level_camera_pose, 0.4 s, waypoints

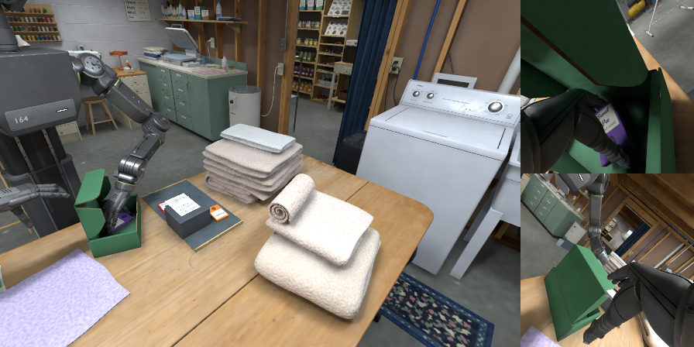R -543 434 522, 20 91 37, 44 -42 80, 81, tips 12 -10 103, 18 88 104, 3 89 105, -10 90 102, -24 88 86. L -495 626 700, -3 100 -1, 40 2 92, 81, tips 12 9 104, 17 -87 105, 3 -88 105, -11 -88 102, -23 -83 88. Base. Camera 654, 2 51 86, 100 -3 0
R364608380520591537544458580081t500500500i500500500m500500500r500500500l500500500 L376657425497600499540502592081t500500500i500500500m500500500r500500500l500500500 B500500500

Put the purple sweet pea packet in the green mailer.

R364608381r500499500 L376659425499600500540500592069t500487503i500505502m500503500r500504501
